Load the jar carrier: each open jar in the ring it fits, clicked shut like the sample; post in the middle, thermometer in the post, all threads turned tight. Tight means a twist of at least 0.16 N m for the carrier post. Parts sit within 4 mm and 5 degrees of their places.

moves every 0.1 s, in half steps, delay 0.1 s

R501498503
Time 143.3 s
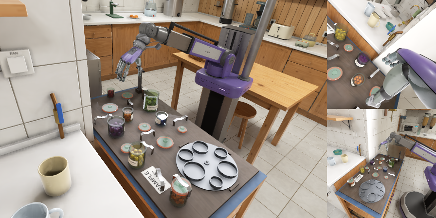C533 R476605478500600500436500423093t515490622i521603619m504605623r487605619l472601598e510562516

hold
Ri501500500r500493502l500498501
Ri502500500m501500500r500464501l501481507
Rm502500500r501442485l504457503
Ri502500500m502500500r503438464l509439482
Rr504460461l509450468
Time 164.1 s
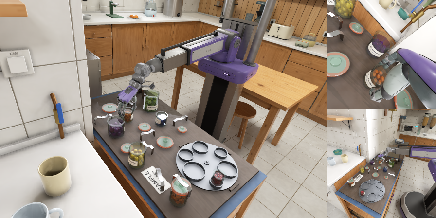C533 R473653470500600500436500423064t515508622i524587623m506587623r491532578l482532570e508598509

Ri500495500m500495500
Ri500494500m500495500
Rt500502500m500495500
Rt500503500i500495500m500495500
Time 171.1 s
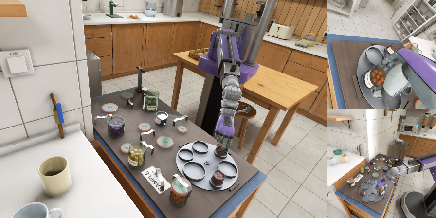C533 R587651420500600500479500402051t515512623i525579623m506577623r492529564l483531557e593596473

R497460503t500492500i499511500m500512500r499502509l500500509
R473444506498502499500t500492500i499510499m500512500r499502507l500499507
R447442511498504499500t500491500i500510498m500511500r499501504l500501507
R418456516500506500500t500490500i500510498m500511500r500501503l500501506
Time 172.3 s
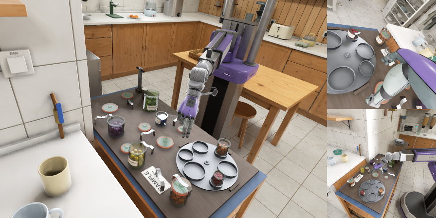C533 R543636428500600500467500406093t515491622i524603619m507604623r492532578l482532570e559584478

R390492521499510502500
R390492521500510500500
R392494521500510500500
R390494521499510502500
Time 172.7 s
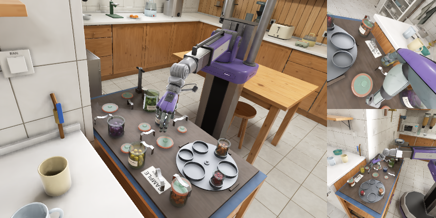C533 R520635432501600500461500408093t515491622i524603619m507604623r492532578l482532570e541583480

R390494521499510502500
R389494522501510503500
R392494521501508503500
R392496521499508502500
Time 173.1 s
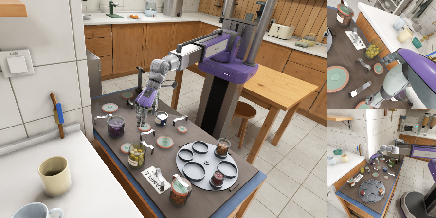C533 R496634436500600500454500411093t515491622i524603619m507604623r492532578l482532570e522582482

R392498521500510500500
R396502521500510500500
R409508518499508502500
R433514513499506502500
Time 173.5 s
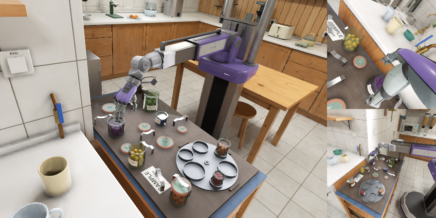C533 R474634440501600500449500414093t515491622i524603619m507604623r492532578l482532570e503582483

R456518509
R480512506
R496502505499502502500
R501496503
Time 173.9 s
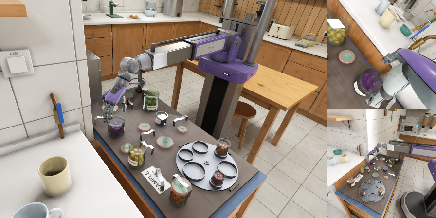C533 R463638442500600500447500415093t515491622i524603619m507604623r492532578l482532570e494586484

hold
hold
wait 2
R504498502
hold
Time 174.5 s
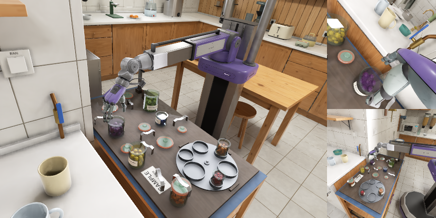C533 R463638442500600500446500416093t515491622i524603619m507604623r492532578l482532570e494586484

hold
hold
R501512503t500502500i500498501m500498500
R501528503t500506501l501500500
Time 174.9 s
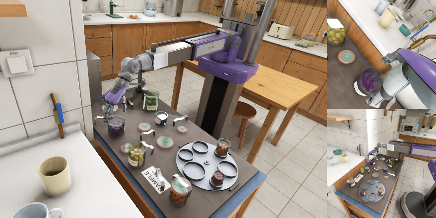C533 R463638442500600500446500416093t515491622i524603619m507604623r492532578l482532570e494586484

R501542503t500501500i500499500m500500499
R501546503t500502500i500499500m499500500
R501538503t499499500m500499500l500500501
R501528503
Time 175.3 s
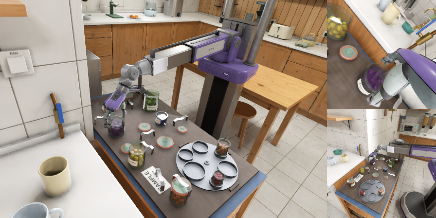C533 R464647442500600500446500416092t516494622i524601620m506603623r492532578l482532570e494593484

R501514503
hold
R501498503
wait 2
Rt500502500i500482503m500497500
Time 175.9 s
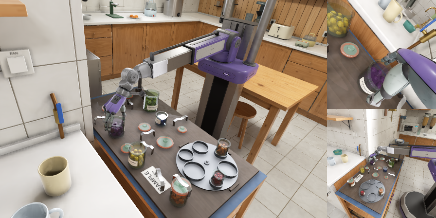C533 R464650442500600500446500416092t515494622i524600620m506602623r492532578l482532570e494596484

Rt500503500i500481503m500496500
Ri500483503m500496500
Rt500503500i500496501m500496500
Rt500498500m500496500
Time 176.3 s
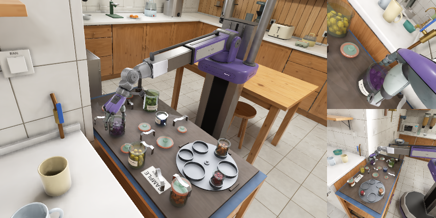C533 R464650442500600500446500416081t515496622i524585623m506598623r492532578l482532570e494596484

Ri500501500m500496500
Rm500496500
Rt500499500m500496500
Rt500498500i499500500m500495500
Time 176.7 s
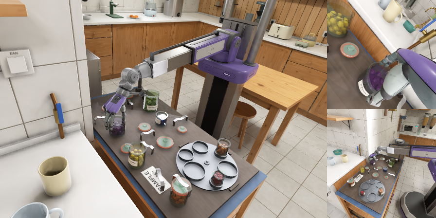C533 R464650442500600500446499416082t515494622i524588623m506594623r492532578l482532570e494596484

Rm500495500
Rm500495500
Rt500499500m500495500
Rt500499500m500495500
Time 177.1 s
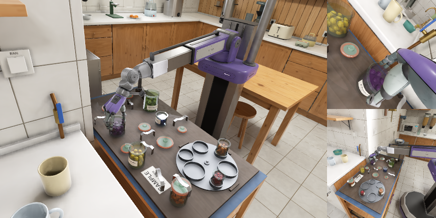C533 R464650442500600500446500416081t514492622i524589623m506588623r492532578l482532570e494596484

Rt501499500m500495500
Rm500495500
Rm500498500
Rt500508501i500496500m500496499r500499499l501500499
Rt500518502i500491501m500492498r500499496l501499497
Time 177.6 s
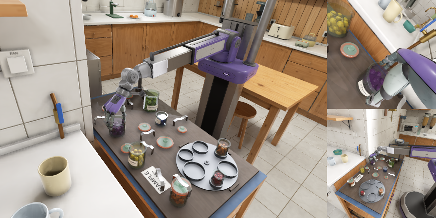C533 R464650442500600500446500416079t515491622i523589623m506583623r492532578l482532570e494596484

Rt500525502i499488501m500488498l502499496
Rt500521502m500488498r500499496l502499496
Rt501520501i499487500m500487497r500499496l502500496
Rr500499496l501499496
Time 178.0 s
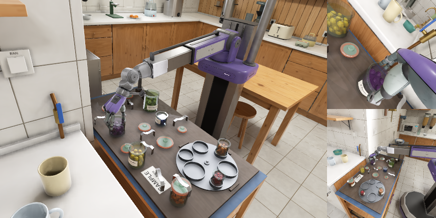C533 R464650442500600500446500416072t515496623i524587623m506581623r492530574l483531566e494596484

Rt501521501r500499496l501499496
Ri499490500r500499496l501499496
R501488503i499491500r500499496
R501472503r500499496l501500498
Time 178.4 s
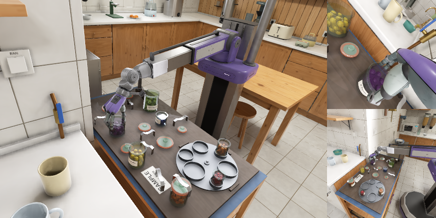C533 R464650442500600500446500416071t515497623i524584623m506581623r492529570l484530561e494596484

R510450498500498500500r500499496l500501498
R527434493500492500500
R554432483500486500500r500500496l500501499
R578446474500478500500
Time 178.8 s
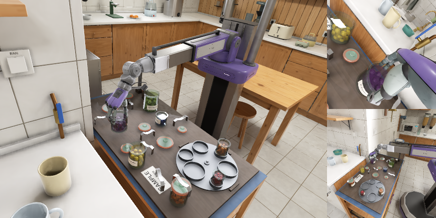C533 R467640441500600500449500414071t515497623i524584623m506581623r492528566l483530558e496589484

R596462467501474498500
R604472464501472498500
R604476464500470500500
R604476464498470499500
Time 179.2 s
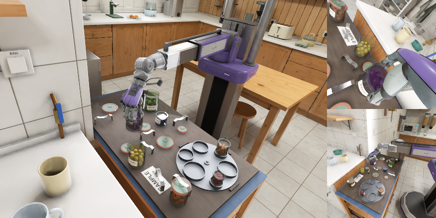C533 R487633433500600500466500406071t516497623i524584623m506581623r492528565l483531557e509582480

R603478465499472497500
R603478465501472498500
R606478464501470498500
R603478465498472499500
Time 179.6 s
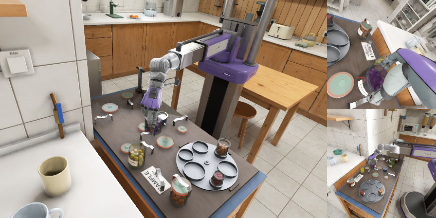C533 R509629426499600500486500401071t516497623i524584623m506581623r492528565l483531557e523579475

R603480465498472499500
R604478464501470498500
R603478465501470498500
R604478464499472497500
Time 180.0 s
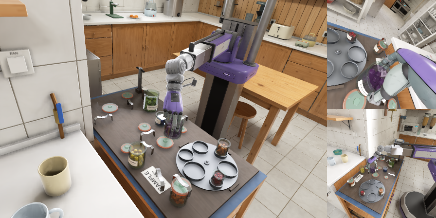C533 R531626418499600501507501400071t516497623i524584623m506581623r492528565l483531557e537576468

R603478465499472497500
R603478465500472500500
R603478465500470500500
R603478465499472497500
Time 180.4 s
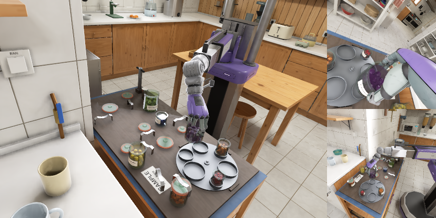C533 R553622410499600500527501404071t516497623i524584623m506581623r492528565l483531557e551572460

R602482465499472497500
R603490465501472498500
R598510467500472500500
R593534469498474499500
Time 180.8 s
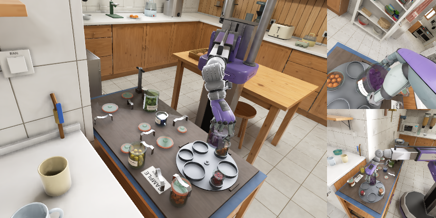C533 R575621402500600501547501412071t516497623i524584623m506581623r492528565l483531557e564570450

R575556475499480497500
R551574484501486498500
R527574493500492500500
R512558499498496499500
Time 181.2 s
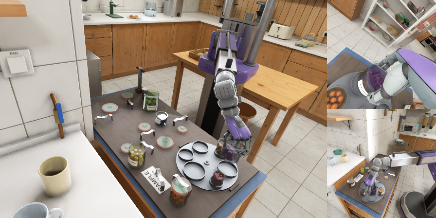C533 R589634397500600501558501419071t516497623i524584623m506581623r492528565l483531557e575580442

R503532503
R498510504
R498498504
hold
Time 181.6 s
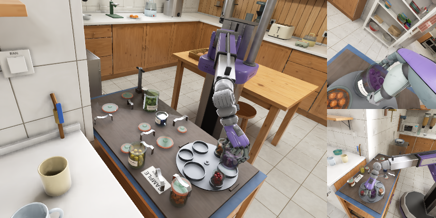C533 R589641397500600500559500419071t516497623i524584623m506581623r492528565l483531557e576588442

hold
hold
Rt499520501m500488498r499501498l501500500
R498494504
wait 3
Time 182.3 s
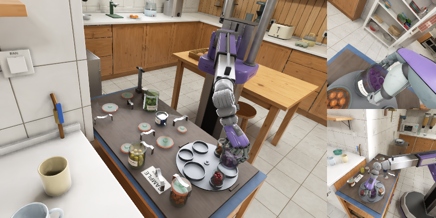C533 R589641397500600500559500419071t515497623i524584623m507581623r492529565l483531557e576588442

R503510499
R505526494
R505532494
R501524498
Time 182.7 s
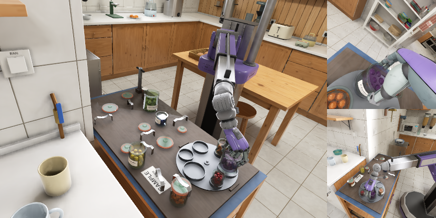C533 R590645396500600500559500419071t515497623i524584623m507581623r492529565l483531557e576591441

R499512502
R500500504
hold
hold
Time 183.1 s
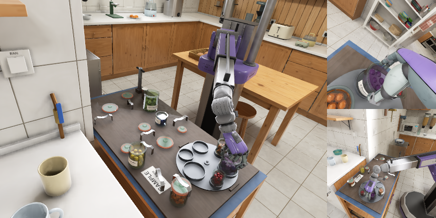C533 R590648396500600500559500419071t515497623i524584623m507581623r492529565l483531557e576595440

hold
R499496502t501510501i500496500m500494499r500500499l500501500
Rt500501500i500501500m500501500r500500499l501500500
R499494502t500499500r499500500l500499500
R499490502r499500500l500499500
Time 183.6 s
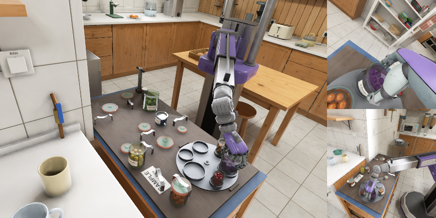C533 R590648395500600500559500419073t515496623i524586623m507583623r492529564l483531556e576595440

R499476502i499500500m500501500r500501500
R497458503500502500500r501500500
R476444505500508500500i500505500m500505500l501501501
R450438504500518500500t500498500i500511498m500509499r500500503l500500502
